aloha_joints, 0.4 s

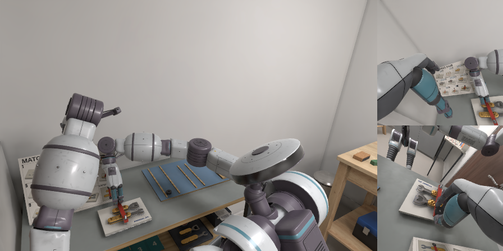R joints 132 -5 -87 49 129 -100 -95, 744 236 75, 0 0 -100, -90 44 -1, 24, tips 21 33 153, 34 77 155, 9 78 155. L joints 145 68 -55 106 82 -96 38, 659 397 449, 24 -8 -97, -97 -4 -24, 119, tips 22 14 152, 30 -130 154, 6 -130 154. Torso joints 270. Base. Camera -163 690 884, 64 -65 -40, -70 -71 3
[2.529, 1.186, -0.953, 1.846, 1.431, -1.678, 0.666, 1.00, 0.022, 0.014, 0.152, 0.030, -0.130, 0.154, 0.006, -0.130, 0.154, 2.296, -0.092, -1.526, 0.857, 2.251, -1.737, -1.650, 0.20, 0.021, 0.033, 0.153, 0.034, 0.077, 0.155, 0.009, 0.078, 0.155, 0.270, 0.000, 0.000, 0.000]

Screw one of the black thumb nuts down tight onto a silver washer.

[2.527, 1.188, -0.953, 1.847, 1.431, -1.676, 0.666, 1.00, 0.022, 0.014, 0.152, 0.030, -0.130, 0.154, 0.006, -0.130, 0.154, 2.297, 0.069, -1.533, 1.116, 2.210, -1.381, -1.176, 0.03, 0.022, 0.051, 0.149, 0.033, 0.068, 0.152, 0.009, 0.071, 0.152, 0.271, 0.000, 0.000, 0.000]
